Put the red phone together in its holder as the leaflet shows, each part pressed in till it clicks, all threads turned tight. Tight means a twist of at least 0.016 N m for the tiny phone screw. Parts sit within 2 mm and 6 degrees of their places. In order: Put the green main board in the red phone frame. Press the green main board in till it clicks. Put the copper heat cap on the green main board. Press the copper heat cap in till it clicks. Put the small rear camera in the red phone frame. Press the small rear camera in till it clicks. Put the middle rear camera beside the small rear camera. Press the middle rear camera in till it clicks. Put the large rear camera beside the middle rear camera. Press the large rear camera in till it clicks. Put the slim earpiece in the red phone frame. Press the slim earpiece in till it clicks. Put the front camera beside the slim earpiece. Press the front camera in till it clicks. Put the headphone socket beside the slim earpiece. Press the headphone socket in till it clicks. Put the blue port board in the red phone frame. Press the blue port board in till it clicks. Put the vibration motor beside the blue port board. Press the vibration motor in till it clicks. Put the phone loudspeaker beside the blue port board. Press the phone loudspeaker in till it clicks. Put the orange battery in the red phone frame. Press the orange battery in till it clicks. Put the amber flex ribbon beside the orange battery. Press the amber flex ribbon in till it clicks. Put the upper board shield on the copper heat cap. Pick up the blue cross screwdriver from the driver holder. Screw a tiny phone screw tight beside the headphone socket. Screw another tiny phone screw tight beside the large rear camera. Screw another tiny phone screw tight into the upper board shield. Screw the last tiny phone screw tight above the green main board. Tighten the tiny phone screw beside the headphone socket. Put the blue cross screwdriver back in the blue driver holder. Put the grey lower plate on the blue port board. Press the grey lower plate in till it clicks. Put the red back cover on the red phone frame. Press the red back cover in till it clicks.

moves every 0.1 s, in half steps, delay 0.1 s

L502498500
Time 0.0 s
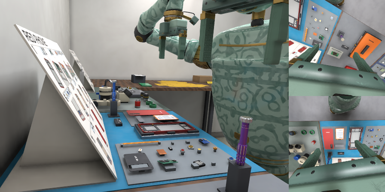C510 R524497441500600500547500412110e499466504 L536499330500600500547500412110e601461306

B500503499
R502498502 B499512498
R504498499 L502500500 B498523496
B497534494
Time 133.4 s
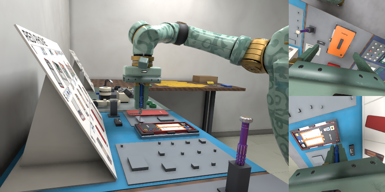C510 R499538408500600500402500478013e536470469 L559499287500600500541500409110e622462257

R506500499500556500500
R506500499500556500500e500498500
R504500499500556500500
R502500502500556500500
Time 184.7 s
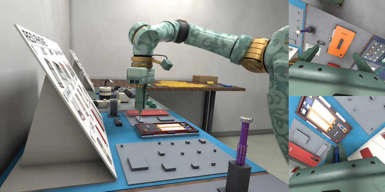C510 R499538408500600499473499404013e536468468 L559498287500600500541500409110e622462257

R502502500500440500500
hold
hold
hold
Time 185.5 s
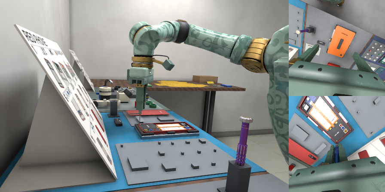C510 R499538408499600500464499407013e536468468 L559499287500600500541500409110e622462257

R502506502500620500500
R502508500500620500500
R502508500500620500500
R502508502500618500500
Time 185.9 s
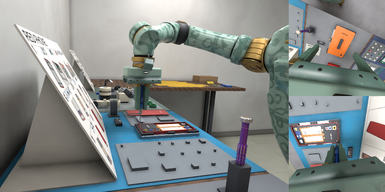C510 R499538408500600500405500470013e535469468 L559498287500600500541500409110e622462257

R502508502498618500500e499510504
R502508502498620500500e501504504
R502508502500620500500e498508500
R500508500500618498500
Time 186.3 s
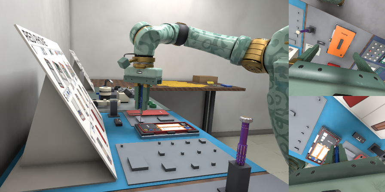C510 R500538408499600500416499554013e535471469 L559499287500600500541500409110e622462257

R500508500500618498500
R500508500500620500500
R500508500500620502500
R500508502500620500500
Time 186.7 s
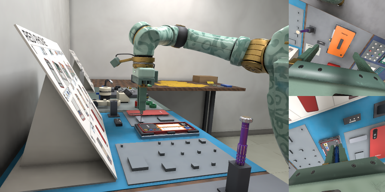C510 R500538407500600500489500599013e535473469 L559498287500600500541500409110e622462257

R500508502500620500500e498512502
R500508502500618500500e498506498
R500508500500618500500
R500508502500620500500
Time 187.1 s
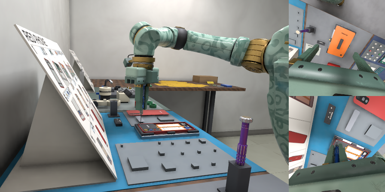C510 R500538407499600500569501572013e535475470 L559498287500600500541500409110e622462257

R498508502500620500500
R498508502500620498500
R498508502500620498500
R500508502500610500500
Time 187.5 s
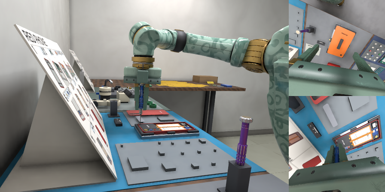C510 R499538407500600500600500491013e534478470 L559498287500600500541500409110e622462257

R500508502500570500500e500504502
hold
hold
hold
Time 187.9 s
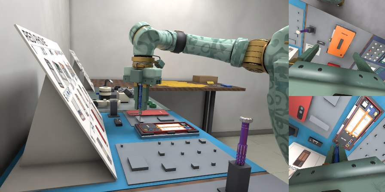C510 R499538407499600499588500452013e534479470 L559498287500600500541500409110e622462257

R500508502502500500510
R500508502502500500506
hold
hold
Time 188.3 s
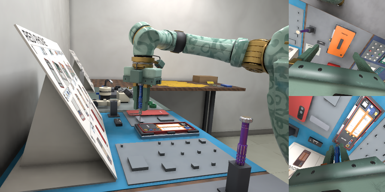C510 R499538407499600500587501451019e534479470 L559498287500600500541500409110e622462257

R502508502500474500500
R502508502500426500500
R500508502502394498500
R500508502502382498500
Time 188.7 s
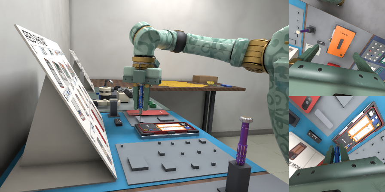C510 R499538407499600500599501484019e534478470 L559498287500600500541500409110e622462257

R500508502500380500500
R501508504500380500500e502490500
R501508504500380500500e502486498
R500508502502380500500
